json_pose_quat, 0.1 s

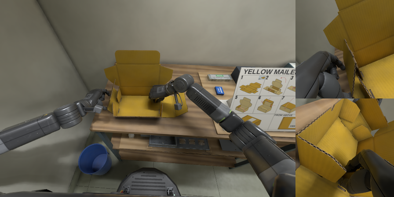R 500 -30 839, 26 3 -97, 5 100 4, 0, tips 16 40 124, 19 53 126, 5 51 124, -13 50 120, -27 52 109. L 450 221 896, 35 -29 -89, -93 -6 -35, 37, tips 14 -11 124, 15 -83 125, 6 -43 73, -10 -40 65, -22 -39 58. Base. Head 2 50. Camera 75 4 1401, 62 2 -78, 3 -100 0
{"right": {"position": [0.500, -0.030, 0.839], "rotation": [0.130, 0.028, 0.991, 0.017], "gripper": 0.000, "thumb": [0.016, 0.040, 0.124], "index": [0.019, 0.053, 0.126], "middle": [0.005, 0.051, 0.124], "ring": [-0.013, 0.050, 0.120], "little": [-0.027, 0.052, 0.109]}, "left": {"position": [0.450, 0.221, 0.896], "rotation": [0.021, -0.688, 0.687, -0.234], "gripper": 0.037, "thumb": [0.014, -0.011, 0.124], "index": [0.015, -0.083, 0.125], "middle": [0.006, -0.043, 0.073], "ring": [-0.010, -0.040, 0.065], "little": [-0.022, -0.039, 0.058]}, "base": [0.000, 0.000, 0.000], "head": [0.030, 0.881]}

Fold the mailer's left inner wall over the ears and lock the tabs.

{"right": {"position": [0.499, -0.033, 0.820], "rotation": [0.122, 0.025, 0.992, 0.007], "thumb": [0.018, 0.062, 0.115], "index": [0.020, 0.039, 0.120], "middle": [0.005, 0.049, 0.123], "ring": [-0.012, 0.050, 0.120]}, "left": {"position": [0.453, 0.213, 0.894], "rotation": [-0.019, -0.721, 0.670, -0.178], "gripper": 0.036, "thumb": [0.015, -0.011, 0.124], "index": [0.015, -0.081, 0.125], "little": [-0.021, -0.039, 0.058]}}
